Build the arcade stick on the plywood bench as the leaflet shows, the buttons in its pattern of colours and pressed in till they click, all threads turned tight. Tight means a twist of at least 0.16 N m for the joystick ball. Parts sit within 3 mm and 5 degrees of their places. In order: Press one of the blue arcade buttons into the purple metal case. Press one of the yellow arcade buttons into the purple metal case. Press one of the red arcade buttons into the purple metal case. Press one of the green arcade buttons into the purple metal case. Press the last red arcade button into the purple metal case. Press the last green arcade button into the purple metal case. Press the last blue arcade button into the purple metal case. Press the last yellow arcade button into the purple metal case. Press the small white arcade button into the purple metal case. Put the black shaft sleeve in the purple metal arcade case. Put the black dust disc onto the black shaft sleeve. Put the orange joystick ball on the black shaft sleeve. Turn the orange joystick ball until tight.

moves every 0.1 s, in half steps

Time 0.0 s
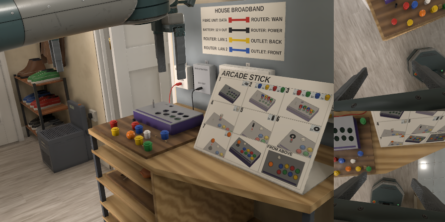C517 R497549494500600500540500408128e485493410 L385552578500600500540500408128e300480571

R498498497 L498498497
B503500500
B512500500
B524500500
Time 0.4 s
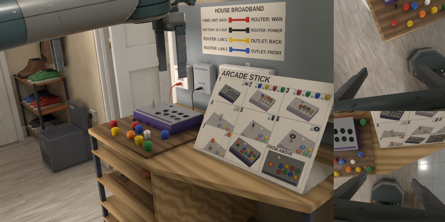C517 R499549495500600500540500408128e486493411 L387551579500600500540500408128e302480572

B534500500
B542500500
B547500500
B549500500
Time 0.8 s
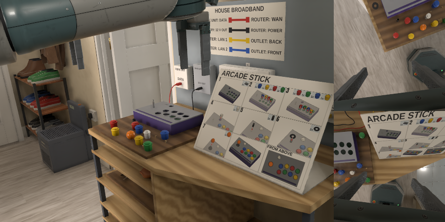C517 R518550503500600499540500408128e502493418 L406552587500600500540500408128e318481579

B546500501
B541500501
B533500500
B523500500
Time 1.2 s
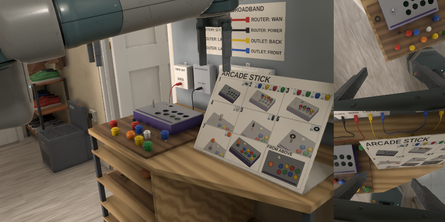C517 R533550510500600499540500408128e519493425 L421552594500600500540500408128e334480586

B511500500
hold
hold
hold
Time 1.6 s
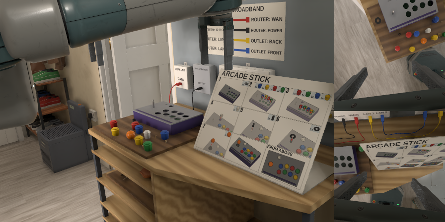C517 R533549510500600500540500408128e521492426 L421551594500600500540500408128e336480587

hold
hold
hold
hold
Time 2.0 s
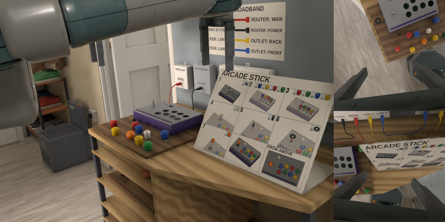C517 R534550510500600499540500408128e521493427 L422552594500600500540500408128e337480587

hold
R508496470 L510516485502488499460
R522500446 L526536473502478499460
R531500429 L537550465502472499460
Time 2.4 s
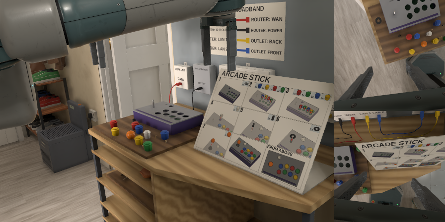C517 R536549505500600500540499408128e523493423 L424556592500600500547500412087e339482589

R531500426 L541552463500474500460e549480513
R528498428 L539552464500476500460e559440505
R529498423 L543556459499476498473e582408499
R534498411 L551566452501474497500e608398495
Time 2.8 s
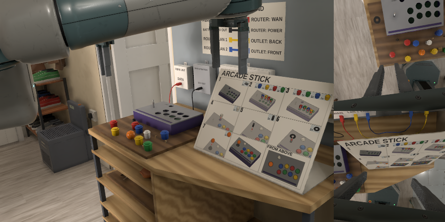C517 R541550494500600500540500408128e527493411 L431565586499600500560501420030e348475590

R541498400 L560578447501470497500e632414497
R547498390 L565586441499468498500
R549498384 L571592438499466498500
R548498382 L571594438499464498500
